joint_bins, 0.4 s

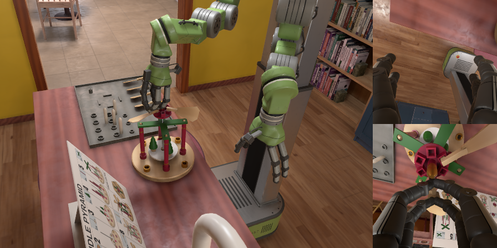R joints -40 35 51 24 40 -124 -27, 554 185 268, 17 6 -98, -33 94 0, 0, tips 18 -5 146, 18 4 144, -18 3 146, -18 -6 146. L joints 50 -25 95 46 66 -155 122, 333 498 236, 0 1 -100, 27 -96 0, 126, tips 18 74 147, 18 -74 147, -18 -74 147, -18 74 147. Torso joints 797. Base. Camera 810 1034 879, -32 -72 -61, -93 38 4

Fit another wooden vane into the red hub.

127 132 139 121 136 114 137 0 128 128 128 128 128 128 128 128 128 128 128 128 129 125 130 130 129 127 128 255 128 128 128 128 128 128 128 128 128 128 128 128 128 128 128 128
